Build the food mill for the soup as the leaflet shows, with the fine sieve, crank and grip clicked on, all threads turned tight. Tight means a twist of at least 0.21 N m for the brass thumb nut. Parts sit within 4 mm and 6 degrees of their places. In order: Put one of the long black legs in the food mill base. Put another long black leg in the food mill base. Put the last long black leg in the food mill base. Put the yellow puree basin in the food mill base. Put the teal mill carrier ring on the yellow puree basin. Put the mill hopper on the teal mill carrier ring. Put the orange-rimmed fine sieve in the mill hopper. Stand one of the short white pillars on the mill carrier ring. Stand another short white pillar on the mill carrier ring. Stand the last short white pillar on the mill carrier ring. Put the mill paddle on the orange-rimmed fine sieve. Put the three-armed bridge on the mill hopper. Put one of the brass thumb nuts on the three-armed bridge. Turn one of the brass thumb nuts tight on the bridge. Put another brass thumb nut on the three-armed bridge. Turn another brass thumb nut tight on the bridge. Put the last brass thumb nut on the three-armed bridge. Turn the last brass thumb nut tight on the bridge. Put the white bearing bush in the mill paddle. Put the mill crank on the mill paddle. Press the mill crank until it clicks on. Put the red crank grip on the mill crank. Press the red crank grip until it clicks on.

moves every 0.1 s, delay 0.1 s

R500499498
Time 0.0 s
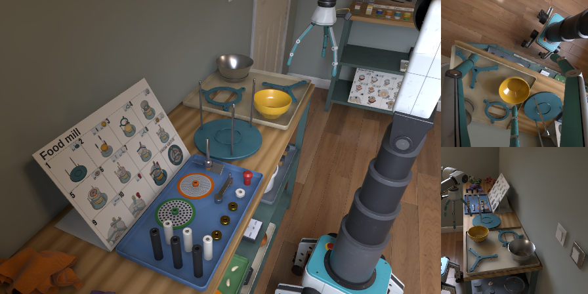C537 R586623542500600500447500415175t500404700i583548700m417548700e664565579

R501499499
B500500501
R502499499
R502499499500501500500 B500500503
R504499500 B500501504
R505499500 B500501504
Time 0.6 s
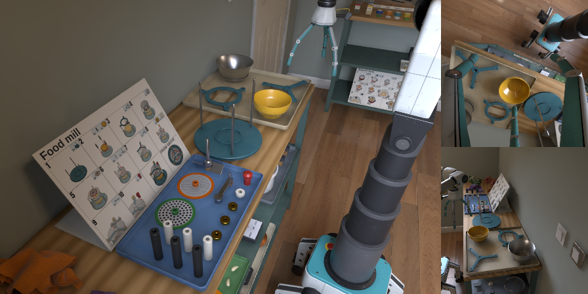C537 R586623542500600500447500415175t500404700i583548700m417548700e664564579

R505498500500501500500 B500501504
R506498501500502500500 B501501506
R507499502 B501501507
R508499502501502500500 B500501507
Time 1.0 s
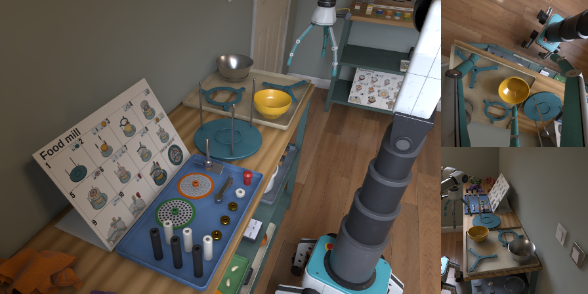C537 R585623541500600500447500415175t500404700i583548700m417548700e664564579

R510499502501502500500 B500501508
R511498502501502500500 B500501509
R511499503500503500500 B500501510
R511499504500503500500 B500502510
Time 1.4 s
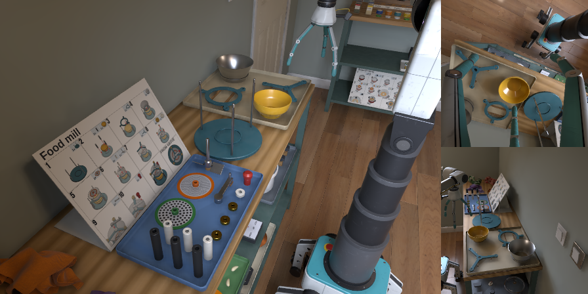C537 R585623541500600500447500415175t500404700i583548700m417548700e664563579

R513499504500503500500 B501502511
R513499504500503500500 B501502512
R514499504500503500500 B501502512
R515499505500504500500 B500502513
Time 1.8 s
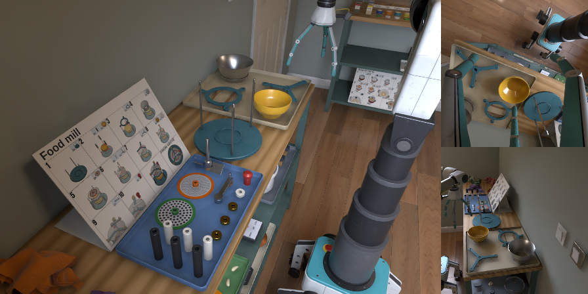C537 R585623541500600500447500415175t500404700i583548700m417548700e664561579

R516498505500504500500 B500502513
R517498506500504500500 B501502514
R517499506500504500500 B501502515
R517499506500504500500 B501502515
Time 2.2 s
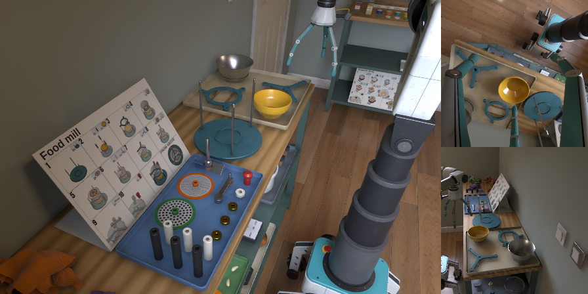C537 R585623541500600500447500415175t500404700i583548700m417548700e665559578

R518499506500504500500 B500502516
R519498506500504500500 B501502516
R519499507500505500500 B501503517
R520499507500505500500 B501503517
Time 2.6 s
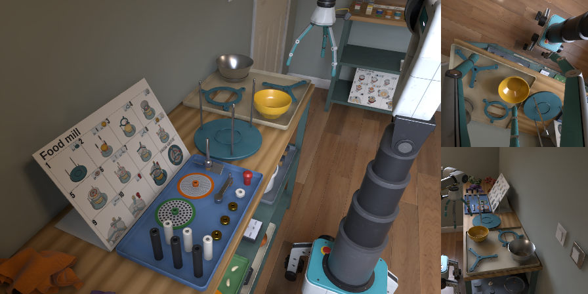C537 R585623541500600500447500415175t500404700i583548700m417548700e665556578

R520499507500505500500 B500503517
R521498507500505500500 B500503518
R522498508500505500500 B501503518
R521499508500505500500 B501502518
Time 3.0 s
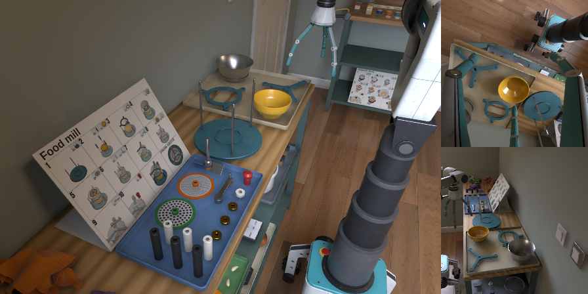C537 R585623541500600500447500415175t500404700i583548700m417548700e666552576

R522499508500505500500 B501502519
R523499508500505499500 B501503519
R523499508500505500500 B501503519
R522498507501505500500 B500503519
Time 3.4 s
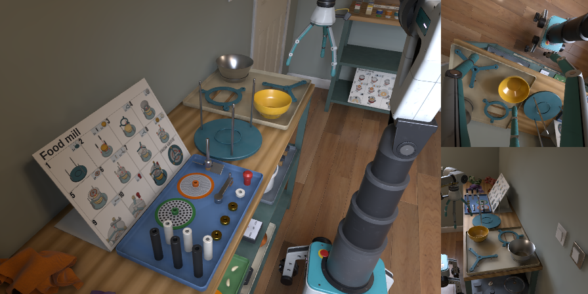C537 R585623541500600500447499415175t500404700i583548700m417548700e667547574

R523498508501506500500 B500503519
R524499508500506500500 B501503519
R523499509500506500500e534488481 B501503520
R522499509500505500500 B501503520
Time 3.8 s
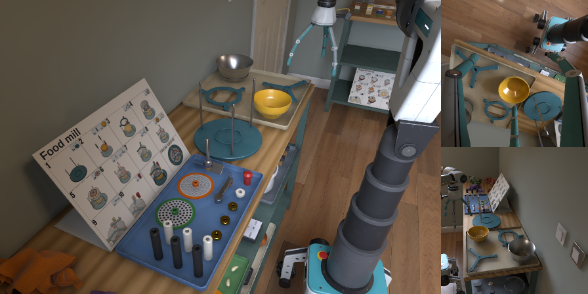C537 R585623541500600500447500415175t500404700i583548700m417548700e668542570

R523499509500505500500 B501503520
R523499508500505500500 B501503519
R523499508500506500500 B501503519
R523498508500506500500 B501503519
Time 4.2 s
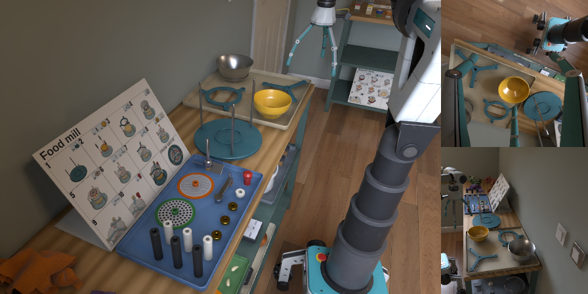C537 R585623541500600500447500415175t500404700i583548700m417548700e669539567

R522498508500506500500 B501503519
R522499508500505500500 B500503519
R522499508500505499500 B500502519
R522499508500505500500 B501502518
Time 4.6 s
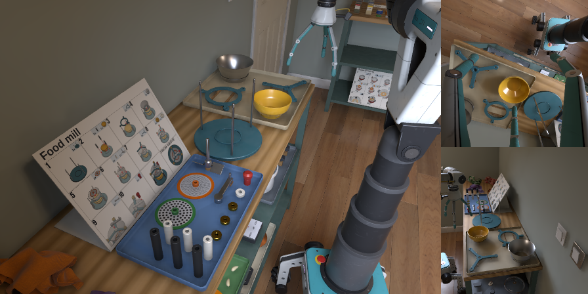C537 R585623541500600500447500415175t500404700i583548700m417548700e670535562

R521499508500505500500 B501503518
R520499508500505500500 B501503518
R520499507501505500500 B501503517
R520498507501505500500e524498480 B501503517
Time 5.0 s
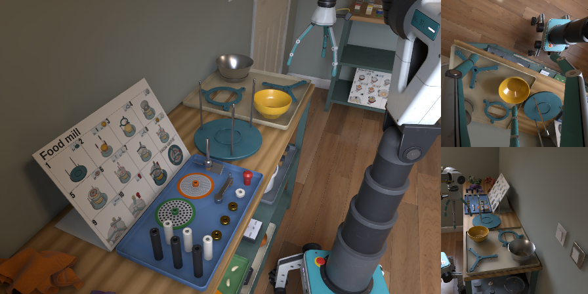C537 R586623541500600500447499415175t500404700i583548700m417548700e671532558

R519499507500505500500 B500502517
R519499507500504500500 B500502516
R519499507500504500500 B501502515
R518499507500504499500 B501502515
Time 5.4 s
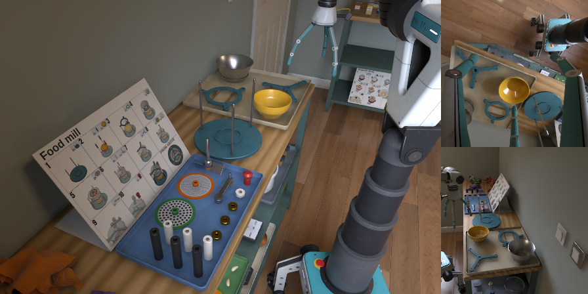C537 R586623541500600500446500416175t500404700i583548700m417548700e672531554

R516499506500504499500 B500502515
R516499506500504500500 B500503514
R516499506500504500500 B501502513
R515499505500504500500 B501502513
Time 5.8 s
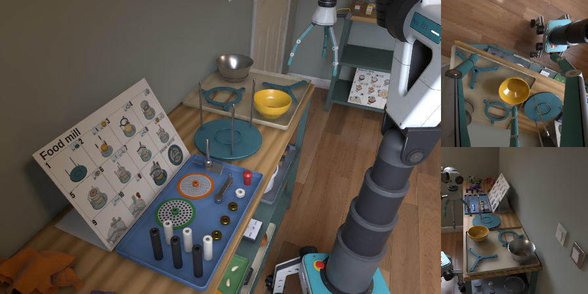C537 R586623542500600500447500415175t500404700i583548700m417548700e673530550

R513499505500504500500 B501502512
R512499505 B500502511
R512499504501503500500 B500501511
R512499504501503500500 B500501510
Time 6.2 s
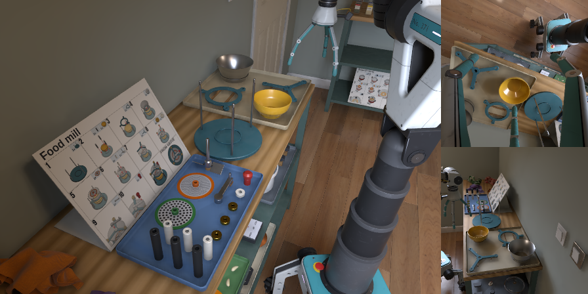C537 R586623542500600500446499416175t500404700i583548700m417548700e673529546

R511499504 B501501509
R510499504500503500500e511507491 B501502509
R509499503e510516494 B500502508
R508499502500502499500e513523497 B500501507
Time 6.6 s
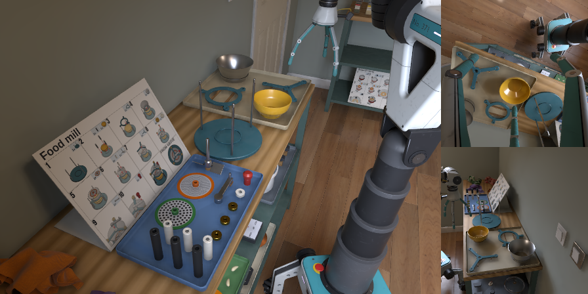C537 R587623542500600500446500416175t500404700i583548700m417548700e674529543

R508499502500502500500e513540498 B500501506
R506499502e513556500 B500501505
R504499502e509570502 B500501505
R504499501500501500500e505572502 B501500504
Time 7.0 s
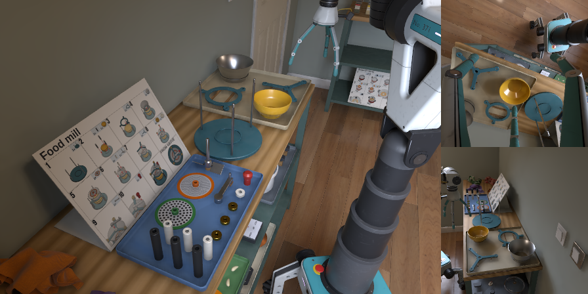C537 R587623542500600500446500416175t500404700i583548700m417548700e676539542

R503499501500501499500e498572503 B500500503
Re493566503 B500500502
Re490558503
R500499499e493543501
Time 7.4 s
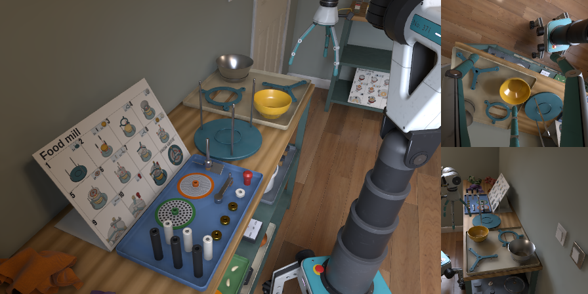C537 R587623542499600500446499416175t500404700i583548700m417548700e676561543

hold
R500499498
hold
hold
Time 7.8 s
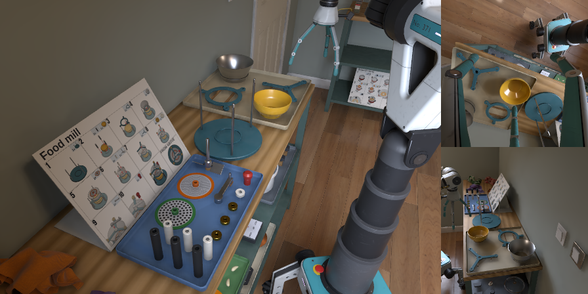C537 R588623542500600500446500416175t500404700i583548700m417548700e674572543

hold
R493498490500498500500t500505500i496498500m504498500e494488507
R485498480500496500500t500510500i491495500m509495500e490477515
R474497466500493500500t500512500i490494500m510494500e474461528
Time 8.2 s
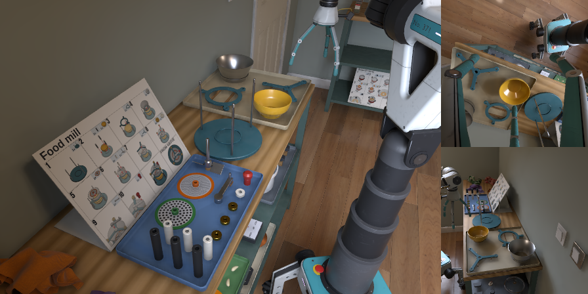C537 R587623541500600500446500416173t500407700i580546700m420546700e674571544

R464497454500490500500t500511500i491495500m509495500e457464539
R458496445500488500500t500511500i491495500m509495500e437473548
R454496440500487500500t500511500i491495500m509495500e418484551
R453496438499487500500t500511500i491495500m509495500e403490548
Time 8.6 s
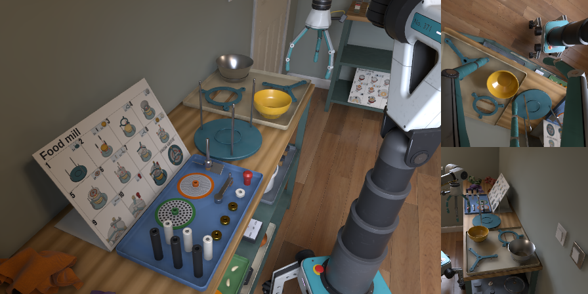C537 R576622528500600501456501410142t500424700i567539700m433539700e662560555

R453495437499486500500t500511500i491494500m509494500e393490542
R453496437499486500500t500511500i490494500m510494500e384491531
R453495436499486500500t500511500i490494500m510494500
R453495436499486501500t500511500i490495500m510495500
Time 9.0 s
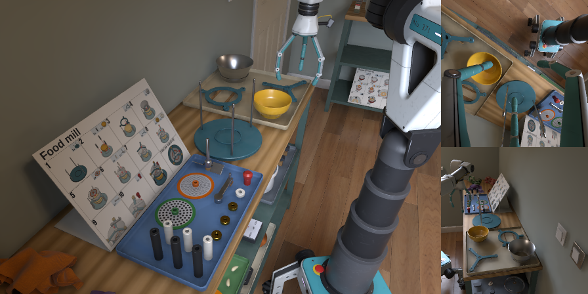C537 R562621509501600500469501405112t500439700i555531700m445531700e628557569

R453495436500486501500t500511500i490495500m510495500
R454495436500486501500t500512500i490494500m510494500
R454495435500486500500t500512500i490494500m510494500
R454496435499486500500t500512500i490494500m510494500e404489465
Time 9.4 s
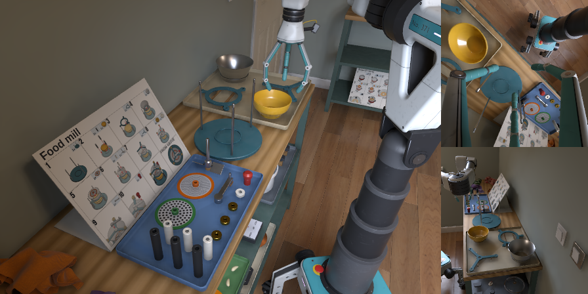C537 R547620490500600501484501401083t500454700i542524700m458524700e588554570

R454496436499486500500t500512500i490494500m510494500
R455495437499486501500t500512500i489494500m511494500
R456495438500486501500t500512500i489494500m511494500
R456495438500487501500t500506500i491495500m509495500
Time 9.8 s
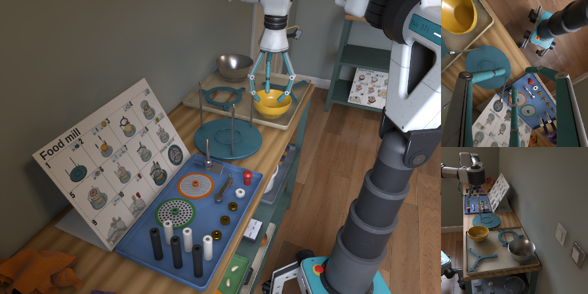C537 R532619470501600500499500400051t500470700i529517700m471517700e556550557

R455495437500487501500t500503500
R455495437499486501500t500504499i496498499m504498499e449494446
R455496437499486501500t500501500i499499500m501499500e454495444
R455496438499486501500e459496443
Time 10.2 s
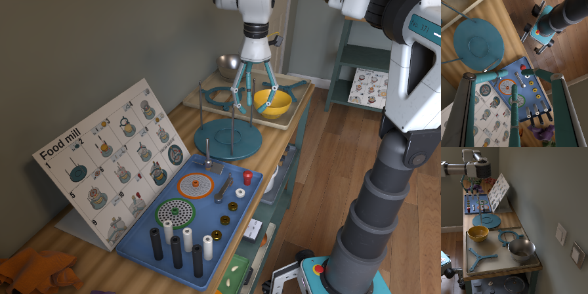C537 R517618451501600501513500401035t500477699i521512699m479512699e536549539

R455495438499486501500e463497442
R455495438499486501500e467498441
R455495438499487501500e471496440
R455496438500487501500e474498438
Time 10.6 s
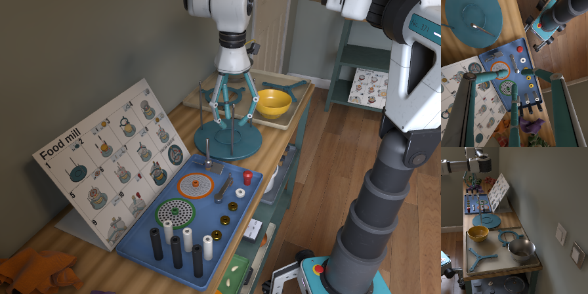C537 R502616432501600500528500404036t500476700i521512700m479512700e523547520

R455495438500487501500
R455495438500486501500
R455495437499486501500
R455496438499486501500
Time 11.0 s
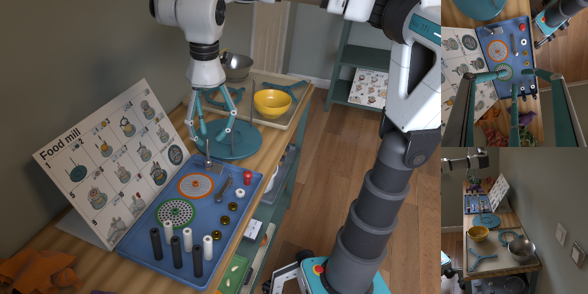C537 R488615413501600501542500409036t500476700i521512700m479512700e515546499

R455498438499486501500
R456504439500487501500
R457512440500487502500
R460525445500488502500
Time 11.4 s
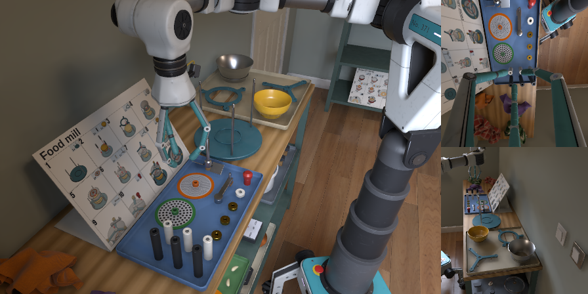C537 R473616393502600500555499416036t500476700i521512700m479512700e511546476

R463537451499489502500
R471549461499491502500
R479556471499493502500
R487556482
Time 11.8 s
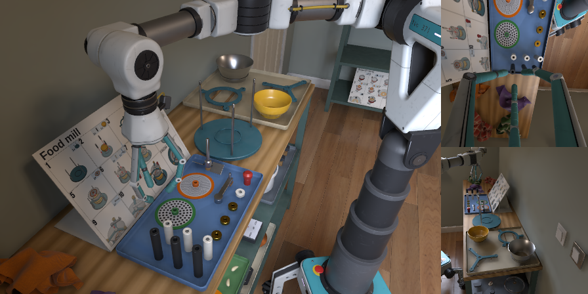C537 R462627378501600500564499423036t500476700i521512700m479512700e514552452

R493550490500498501500
R497538495500499501500
R499527497
R501516499
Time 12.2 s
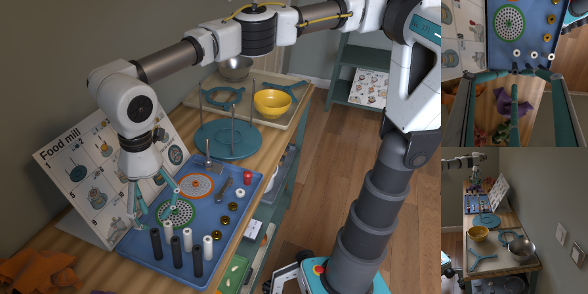C537 R459642375501600500566499425036t500476700i521512700m479512700e517561442

hold
hold
hold
hold
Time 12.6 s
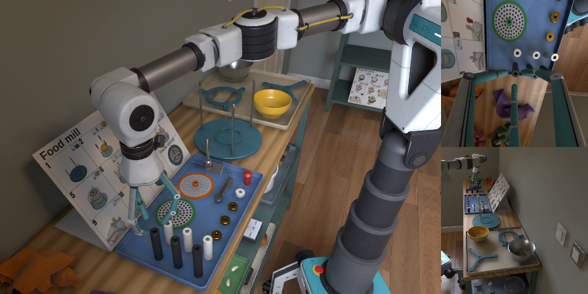C537 R459646375500600500566500425036t500476700i521512700m479512700e518563442

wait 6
R503498499
hold
R503498499
hold
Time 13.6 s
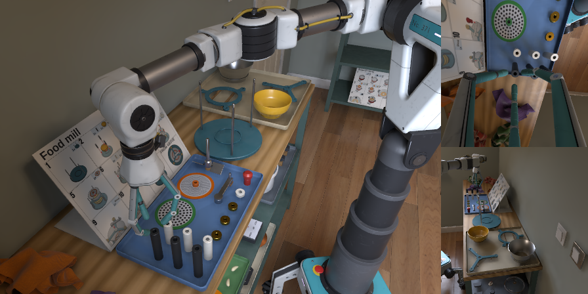C537 R459645374500600500566500425036t500476700i521512700m479512700e517563442

R502498499
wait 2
R502508499
R502518499
R503529499
R502532498
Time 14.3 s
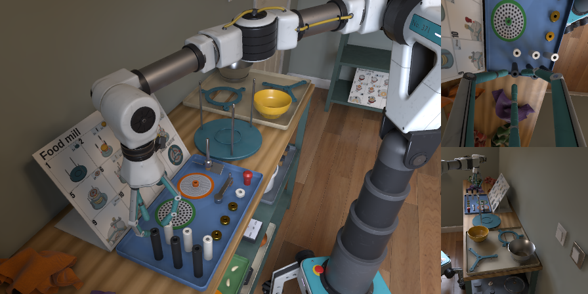C537 R459647374500600500566500425036t500476700i521512700m479512700e518564441

R502529498
R502522499
R502513500
R502506500
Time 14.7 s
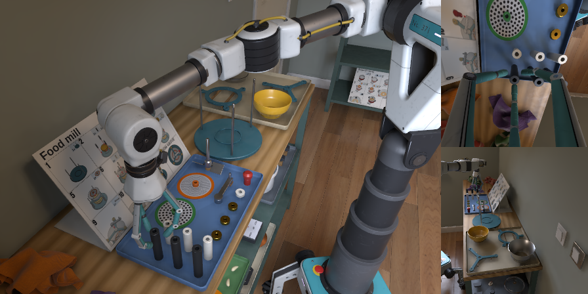C537 R459657374500600500566500425036t500476700i521512700m479512700e520569439

hold
Rt500504500i497498500m503498500
Rt500509500i492496500m508496500
Rt500502499i497498499m503499499
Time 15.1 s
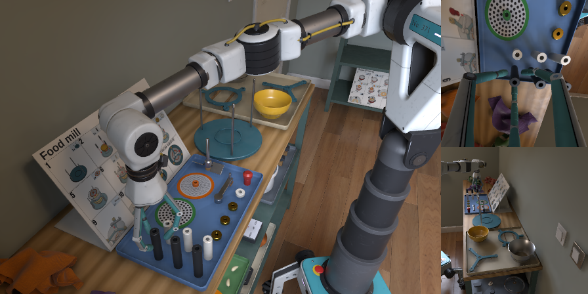C537 R459659374500600500566500425034t500477700i521512700m479512700e520570438

Rt500506498i492495497m508495497
Rt500505500i496498500m504498500
Rt500503501i498499501m502499501
Rt500499500i499500500m500499500
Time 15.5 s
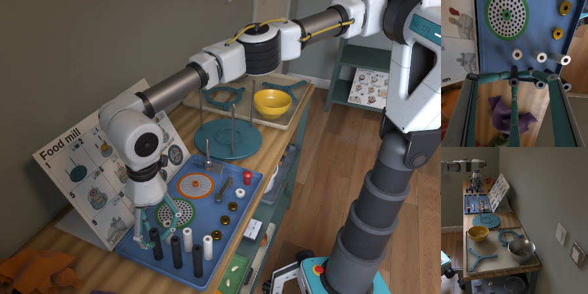C537 R459659374500600500566500425019t500484699i513508698m487508698e520570438

Rt500503498i493496497m506495497
Rt500505498i493495497m507496497
Rt500507498i493495497m508496497
hold
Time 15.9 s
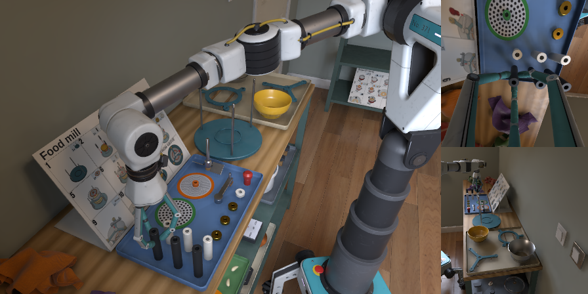C537 R459659374500600500566500425017t500484699i512507699m487507698e520570438

Rm507496498
hold
hold
R502488500
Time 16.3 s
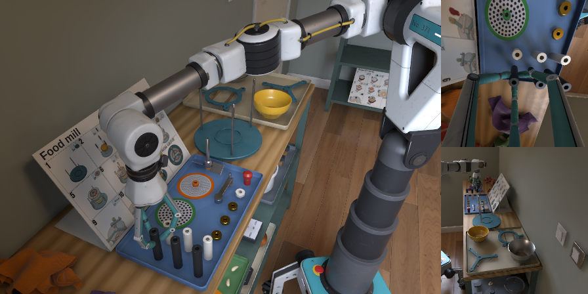C537 R459659374500600500566500425017t500484699i512507698m488508699e520570438

R502476500
R502459501
R504446504
R507436510
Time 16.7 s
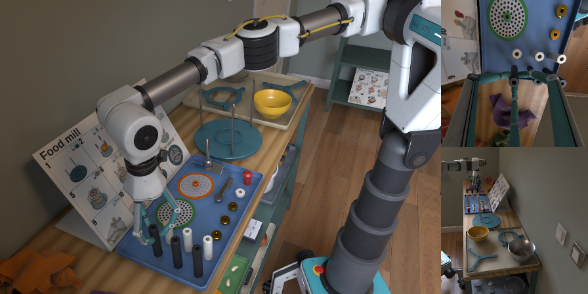C537 R459653374500600500567500425017t500484699i512507698m488508699e519567440

R511432517
R515434527
R520439536
R524448546e490477565
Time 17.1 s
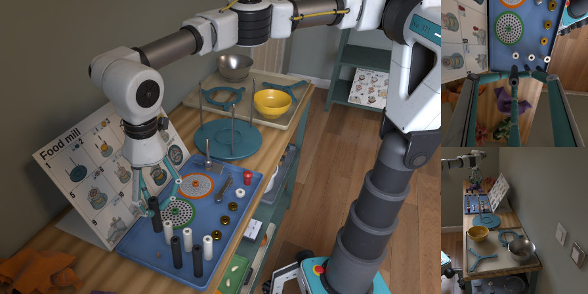C537 R462634378500600500566500425017t500484699i512507698m488508699e514556451

R528457553
R531467559
R533474562
R534479564
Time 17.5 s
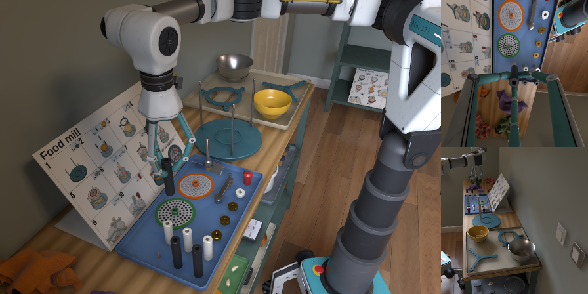C537 R469619394499600500566500425017t500484699i512507698m488508699e511549473

R534483564
R534484564
R534485564i494495498m507495498
R535484564
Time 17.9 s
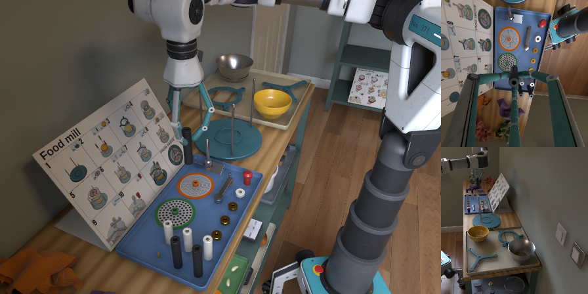C537 R479613414499600499566500425017t500484699i512507698m488508699e514547497

R535485564
R535485565
R534485565
R534484565
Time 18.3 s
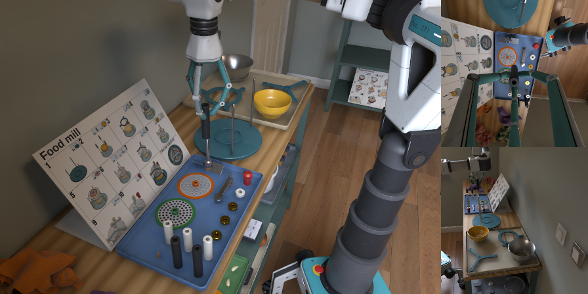C537 R489609435499600499566500425017t500484699i513507699m488507699e521546517

R534484564
R534484564
R534485564
R534485564
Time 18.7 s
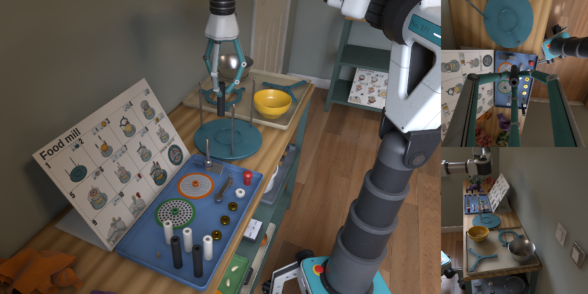C537 R499604456499600499566500425017t500484699i513507699m488507699e534546536

R534485564
R534484564
R535484564
R535484564m506494497
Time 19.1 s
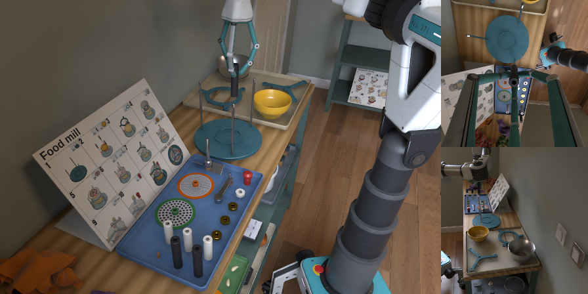C537 R509600476500600499566500425017t500484699i513507699m488507699e550547552

R534485564
R533486562
R531489558
R526499547
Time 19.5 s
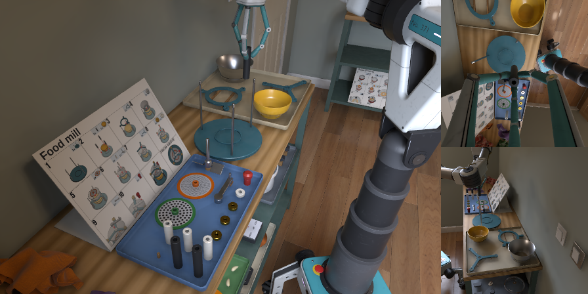C537 R520596497500600499566500425017t500484699i513507699m488507699e571549564

R520509535
R513516521
R507517510
hold
